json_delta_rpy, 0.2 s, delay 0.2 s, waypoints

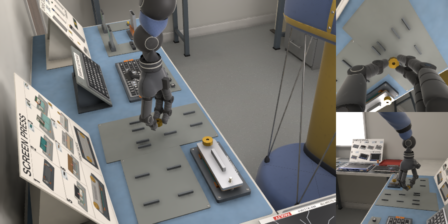R 836 11 65, 0 0 -100, -84 -54 0, 18, tips 0 -20 175, 15 21 177, -15 20 177. Camera 1212 802 703, -38 -73 -57, -86 50 -7

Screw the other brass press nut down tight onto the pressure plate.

{"arm": {"position": {"x": -7.0, "y": 43.6, "z": 7.7}, "rotation": {"roll": 0.0, "pitch": 0.0, "yaw": 20.0}, "grip": 0.03, "thumb": {"thumb_x": 0.0, "thumb_y": 18.0, "thumb_z": -7.0}, "index": {"index_x": 0.0, "index_y": -16.2, "index_z": -6.4}, "middle": {"middle_x": 0.0, "middle_y": -14.8, "middle_z": -5.5}}}
